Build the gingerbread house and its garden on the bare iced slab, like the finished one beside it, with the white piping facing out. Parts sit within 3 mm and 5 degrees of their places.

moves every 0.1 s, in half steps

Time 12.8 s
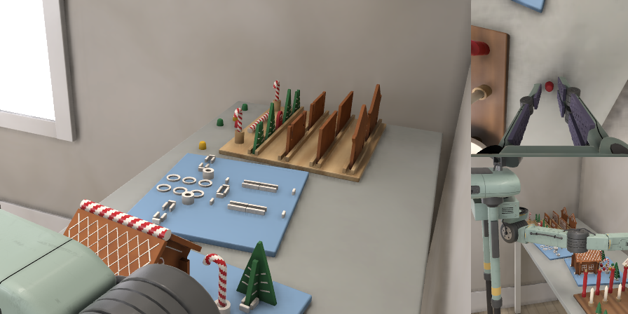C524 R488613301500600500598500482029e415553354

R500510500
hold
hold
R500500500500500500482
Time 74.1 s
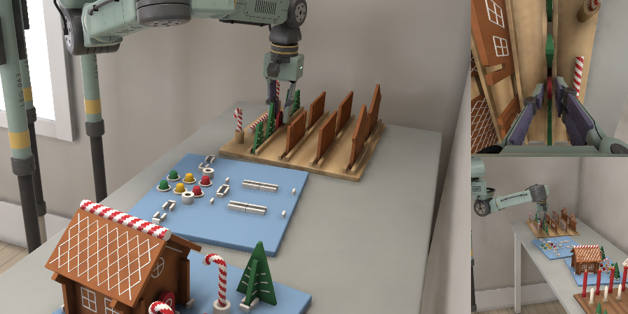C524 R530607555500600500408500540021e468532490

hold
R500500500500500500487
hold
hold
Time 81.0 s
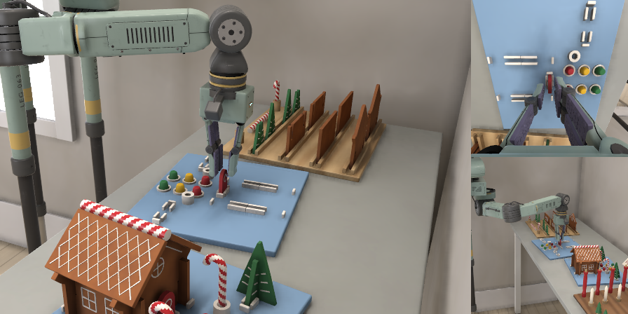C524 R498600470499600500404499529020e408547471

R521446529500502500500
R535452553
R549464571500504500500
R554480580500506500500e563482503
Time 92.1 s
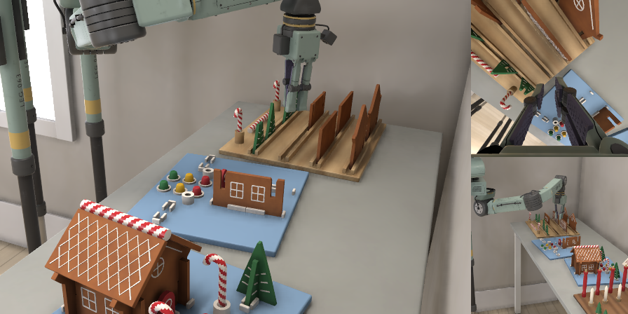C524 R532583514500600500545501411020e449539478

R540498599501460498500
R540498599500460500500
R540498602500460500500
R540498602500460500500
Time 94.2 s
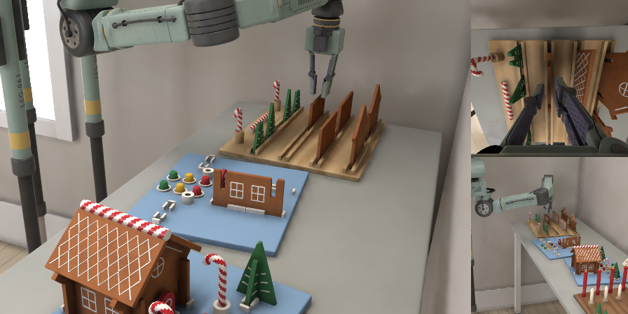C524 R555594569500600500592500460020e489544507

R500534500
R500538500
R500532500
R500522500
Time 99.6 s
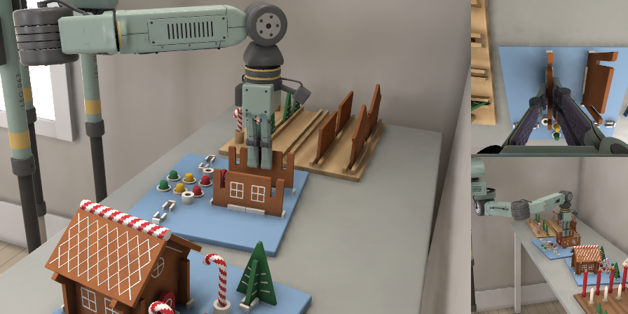C524 R514601476503600496471498404007e422547471

R498508499
R501506498502500504500
R503506500502500507500
R504506501502500507500
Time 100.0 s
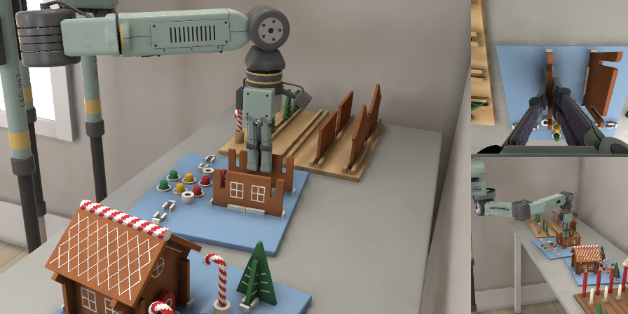C524 R515603476501600497471498404007e424547471

hold
hold
hold
R501498498499500502508
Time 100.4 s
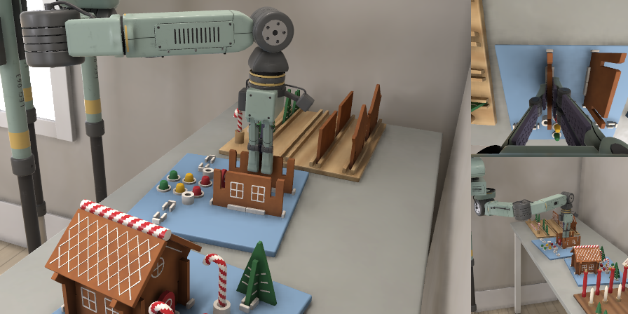C524 R515603476499600498471498404007e425547471

hold
R500500500500500500500
hold
hold
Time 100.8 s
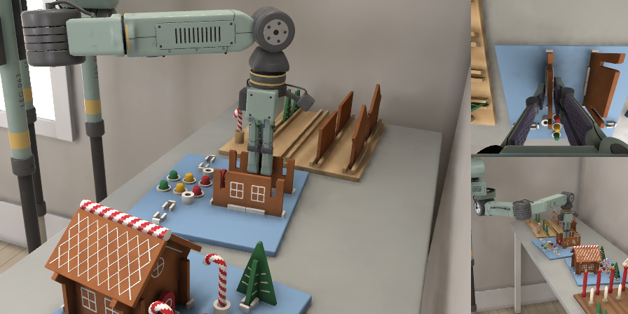C524 R515603476499600498471498404015e426547471

hold
hold
R500486500
R500468500500500500505
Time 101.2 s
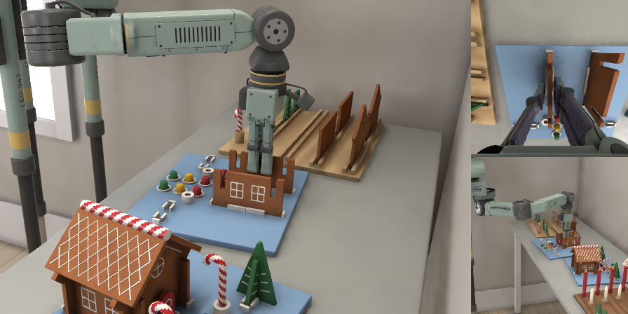C524 R515602476499600498471498404015e426547471

R502450501
R506440505500504500500
R524438518500522500500
R547440534500540500500
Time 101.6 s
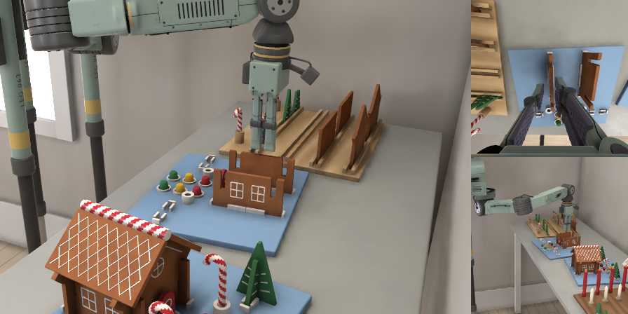C524 R517589478499600498463498407020e428540473

R563452546500556500500
R572464551501568498500
R574476552500572497500
R575482553500574497500e575484530
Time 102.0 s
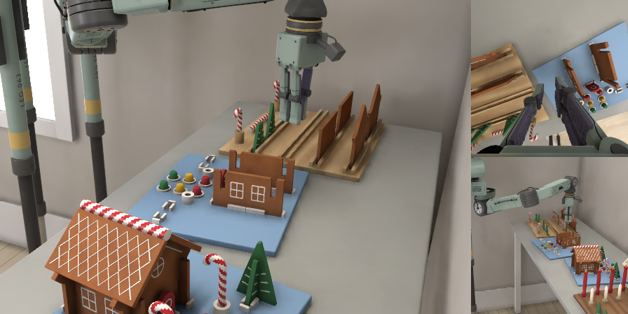C524 R530581487499600499429498429020e444533478

R578482556500576497500
R578482556500574497500
R578480556500574497500
R575482553501572498500
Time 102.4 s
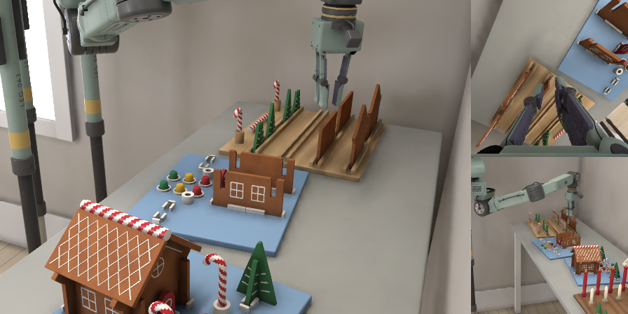C524 R550576501499600499401499486020e462529487

R575484553501572498500
R574488552500568497500
R563502546500550497500
R547516534498530499500
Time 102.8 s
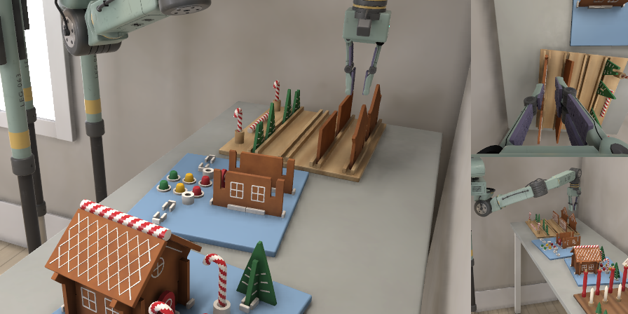C524 R564574511500600500405500531020e477528500

R527524518498516499500
R511522506
R503516500501500498500
R500508500
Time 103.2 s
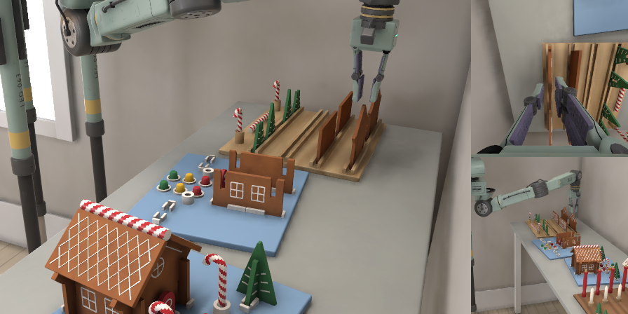C524 R569579514500600500409500540020e481530502

hold
hold
R499516502
R499530502500498500500
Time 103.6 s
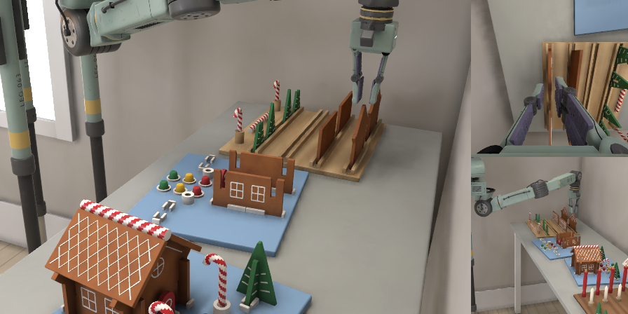C524 R569581514500600500408500540020e480531502

R500540500
R500544500
R500536500
R500526500
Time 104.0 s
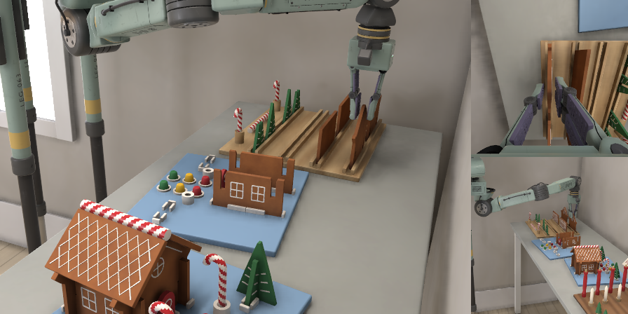C524 R569588514500600500408500540020e480535500

R500516500
R500510500
hold
hold
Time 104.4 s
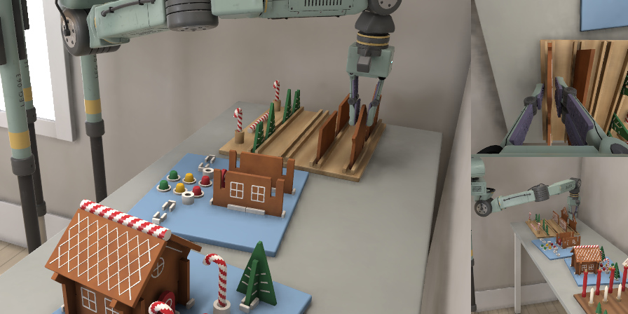C524 R569592514500600500408500540020e480536499

R500500500500500500487
hold
hold
hold
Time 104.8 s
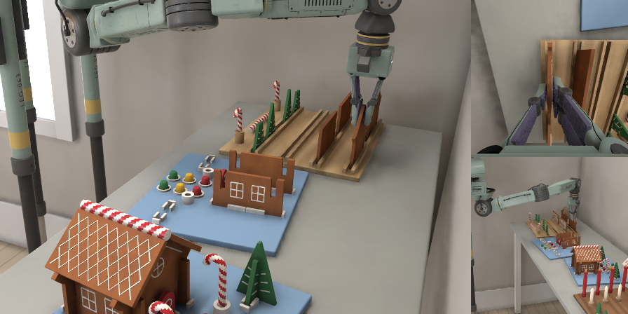C524 R569592514500600500408500540010e480536499

hold
hold
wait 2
R500484500
R500466500
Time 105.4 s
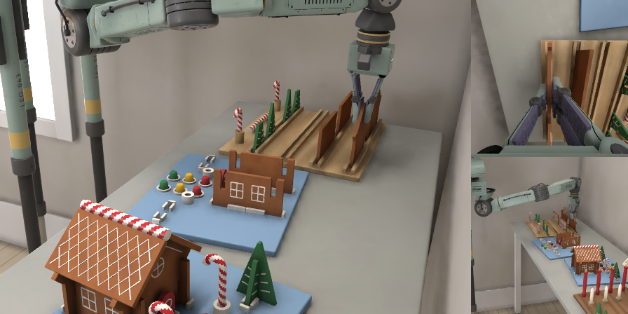C524 R569589514500600500408500540007e480535499

R500446500
R498434499500498500500
R493426492500492500500
R487428485500480500500
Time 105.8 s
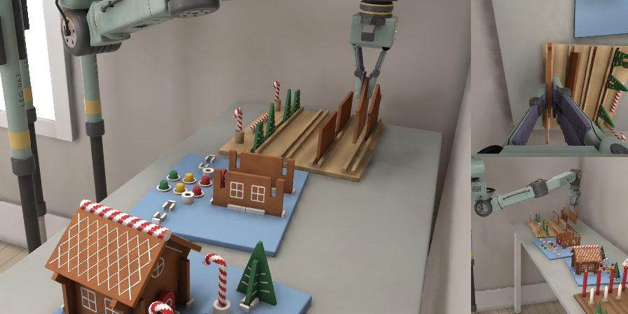C524 R568575513500600500406500535007e480529502

R476446472500458500500
R467464461500436500500
R463478456500426500500
R465488460500426500500
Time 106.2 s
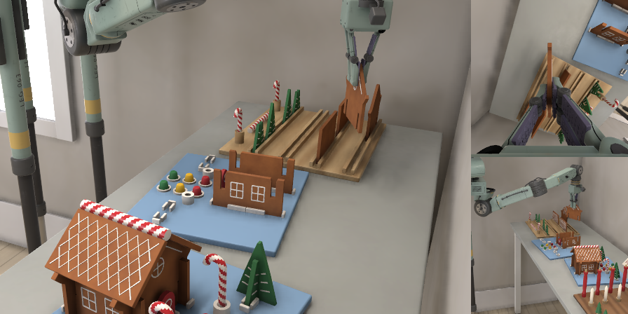C524 R561567505501600500401501488007e474526498

R465494460499424502500
R465496460499424502500
R465496460500422500500
R463496459500422500500
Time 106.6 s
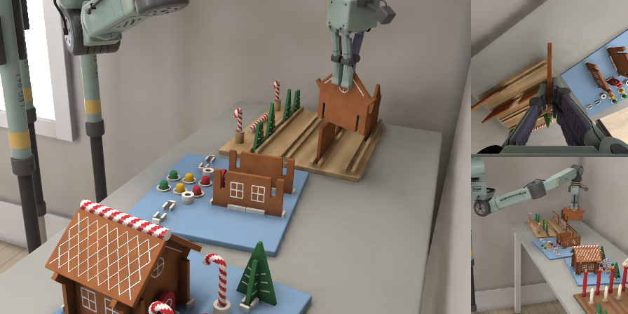C524 R554567497501600500420500440007e466527491

R464496462500426500500
R465498460500426500500
R465498460499426502500
R465498460499424502500
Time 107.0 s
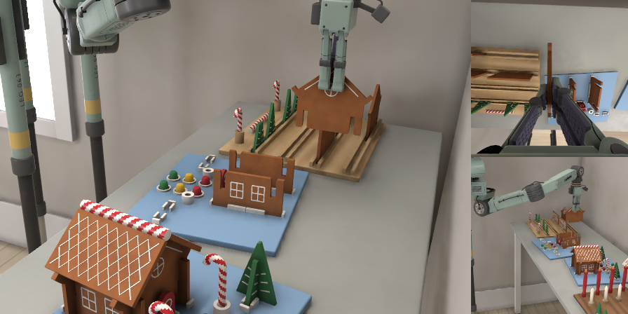C524 R545566488501600500472500404007e459529486

R465496460500424500500
R463498459500424500500
R465498460499424502500
R465496460499424502500
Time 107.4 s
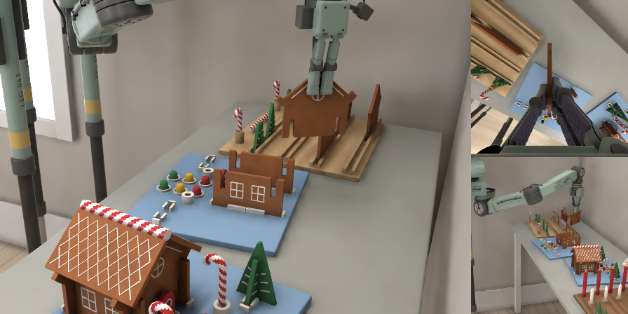C524 R537565479500600499529499404007e452531481

R467496461500426500500
R465498460500424500500
R465498460500424500500e467496490
R465500460499426502500e466494491
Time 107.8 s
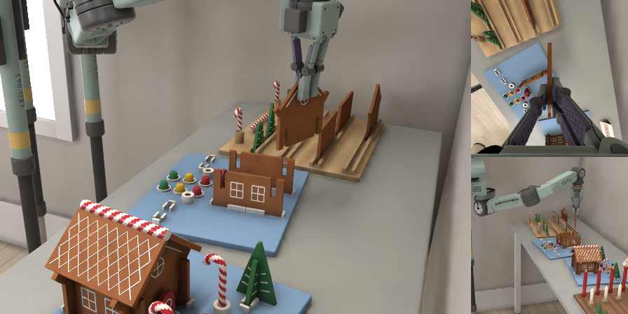C524 R531565471501600500572499430007e444532478

R460506457499428502500e466504489
R460516457500438500500
R471524465500460500500e467508490
R485528483500482500500e478494496
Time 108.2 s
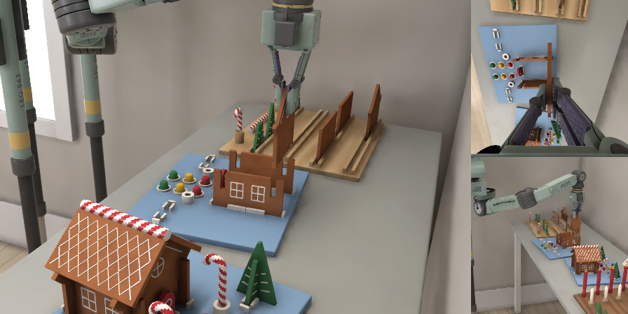C524 R522569462501600500595499469007e437534476

R495522496e488494499
R498514499
R500508500500500500500
R500506500
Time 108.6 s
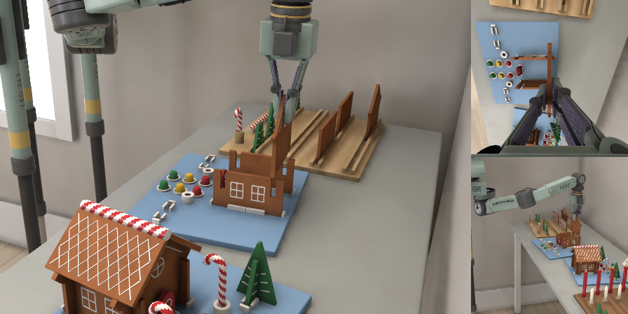C524 R522572462501600500596499470007e435533475

hold
hold
hold
R500512500
R502524501499498502500
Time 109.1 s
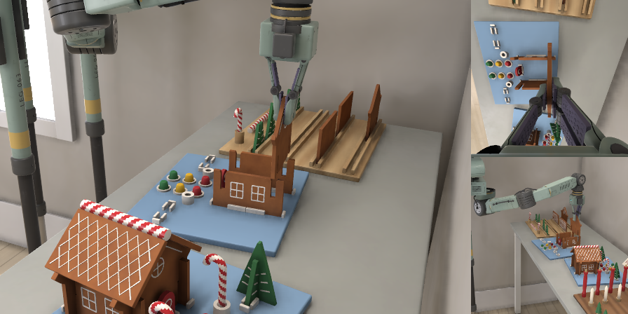C524 R522573462501600500595499470007e435534475

R500534500
R500536500
R500536500
R500536500
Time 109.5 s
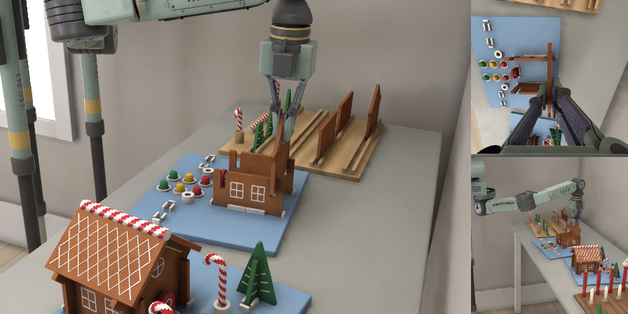C524 R522581462500600499596500471007e434538474

R500536500
R500534500
R500532500
R500526500
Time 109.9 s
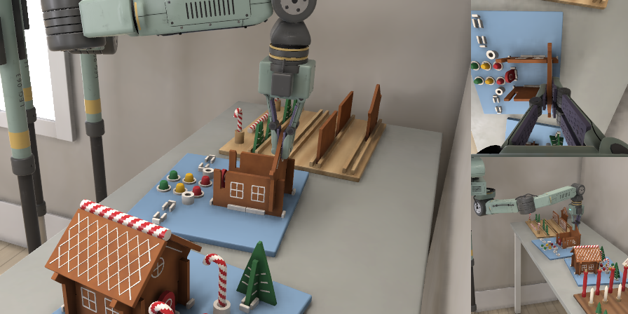C524 R522589462500600499596500471007e433541473

R500518500
R500510500
hold
hold
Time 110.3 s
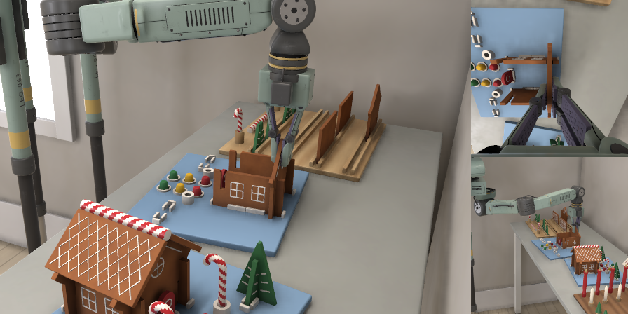C524 R522592462500600499596500471007e433543473

hold
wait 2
R500500500500500500508
hold
hold
